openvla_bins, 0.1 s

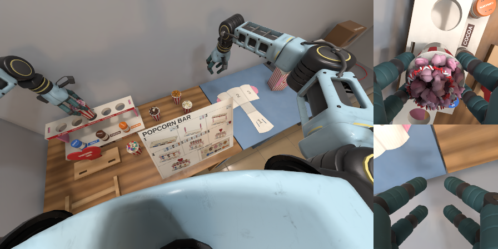R 151 -298 667, -5 23 97, -99 9 -7, 17, tips 19 -17 131, 19 17 131, -19 17 131, -19 -17 131. L -492 -80 571, 12 38 92, 64 68 -36, 42, tips 19 29 131, 19 -30 131, -19 -30 131, -19 29 131. Base. Head -13 62. Camera 686, 0 -47 -88

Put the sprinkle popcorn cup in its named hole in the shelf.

128 128 128 128 128 128 41 128 128 128 128 128 128 128 128 128 128 128 128 128 130 132 128 128 128 63 128 128 128 128 128 128 128 128 128 128 128 128 128 128 128 128 128
